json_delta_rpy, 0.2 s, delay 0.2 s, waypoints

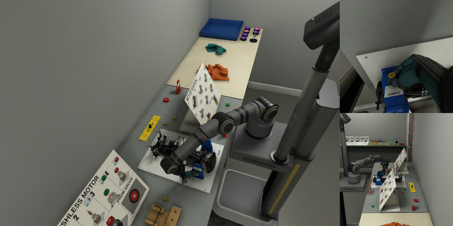R 309 340 46, -73 -58 -36, 44 0 -90, 6, tips 13 26 104, 13 52 105, 6 36 62. Base. Camera 133 944 1066, 32 -66 -68, -92 -39 -6

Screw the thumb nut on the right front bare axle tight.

{"arm": {"position": {"x": -1.5, "y": 1.0, "z": 2.6}, "rotation": {"roll": 0.1, "pitch": -29.6, "yaw": 0.0}, "grip": 0.00, "thumb": {"thumb_x": 2.8, "thumb_y": 22.7, "thumb_z": -8.9}, "index": {"index_x": 3.6, "index_y": -19.4, "index_z": -8.4}, "middle": {"middle_x": 0.0, "middle_y": 0.0, "middle_z": -4.2}}}
